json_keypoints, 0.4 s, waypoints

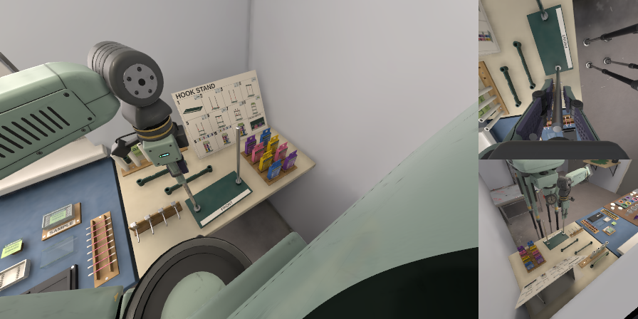R 496 -43 249, 0 0 -100, -98 19 0, 18. Base. Camera 219 -43 591, 53 -35 -77, -56 -83 0
{"arm": {"points": [496.2, -42.6, 369.3, 515.2, -46.3, 249.3, 477.6, -38.9, 249.3]}, "base": [0.0, 0.0, 0.000]}

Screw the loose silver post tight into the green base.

{"arm": {"points": [497.1, -41.8, 369.2, 507.2, -43.8, 249.3, 487.2, -39.9, 249.2]}, "base": [-0.1, -0.1, 0.000]}
